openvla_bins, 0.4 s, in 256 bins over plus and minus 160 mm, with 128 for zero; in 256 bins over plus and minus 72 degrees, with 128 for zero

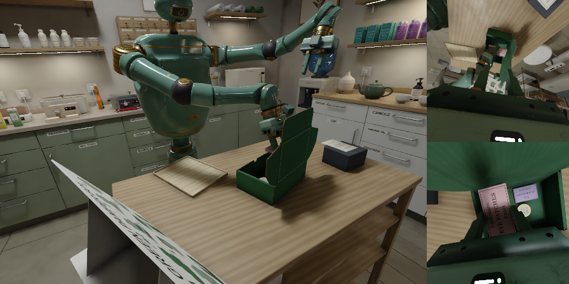R 253 25 739, 31 95 8, -72 29 -63, 56. L 366 -269 751, -28 96 5, 69 24 -68, 35. Camera 444, -5 -92 -38

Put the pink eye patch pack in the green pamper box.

128 128 128 128 128 128 112 130 149 137 129 128 129 81
